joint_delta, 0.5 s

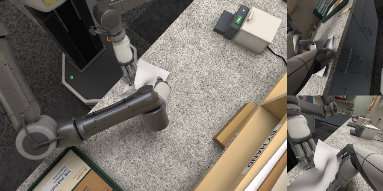R joints 48 36 -64 98 94 -66 -29, 482 -37 24, -37 -5 -93, -6 100 -3, 73, tips 9 -10 133, 17 112 134, 7 47 80, -11 43 72. L joints 29 25 -96 126 -11 -98 63, 323 7 -3, 8 27 -96, -82 57 9, 40, tips 30 -105 101, 29 -156 104, 4 -166 109, -19 -156 105. Torso joints 850. Camera 623 -233 953, -15 17 -97, 75 66 -1

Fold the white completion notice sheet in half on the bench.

R512493481505458502530499t500501500i500499501r500500500 L501499503499510499498498t500500501i500500500m502503503r499499499
